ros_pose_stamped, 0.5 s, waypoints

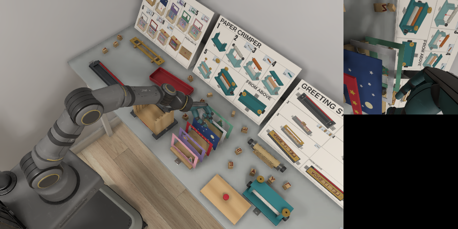R 579 -292 133, -18 -77 -61, 98 -17 -8, 9, tips 13 24 104, 13 54 105, 5 37 62. Base. Camera 55 -513 1079, 42 32 -85, 61 -79 1
pose: {position: {x: 0.5794, y: -0.2919, z: 0.1328}, orientation: {x: 0.675, y: 0.592, z: -0.357, w: 0.256}}
gripper: {position: 0.0089}
thumb: {thumb_x: 0.0127, thumb_y: 0.0237, thumb_z: 0.1041}
index: {index_x: 0.0127, index_y: 0.0538, index_z: 0.1049}
middle: {middle_x: 0.0051, middle_y: 0.0366, middle_z: 0.0623}
base: {forward: 0.0000, left: 0.0000, turn_left: 0.000}

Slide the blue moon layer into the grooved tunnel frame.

pose: {position: {x: 0.5774, y: -0.2916, z: 0.1069}, orientation: {x: 0.675, y: 0.593, z: -0.357, w: 0.256}}
gripper: {position: 0.0072}
thumb: {thumb_x: 0.0127, thumb_y: 0.0257, thumb_z: 0.1041}
index: {index_x: 0.0127, index_y: 0.0528, index_z: 0.1049}
middle: {middle_x: 0.0049, middle_y: 0.0366, middle_z: 0.0627}
base: {forward: 0.0001, left: 0.0001, turn_left: 0.000}
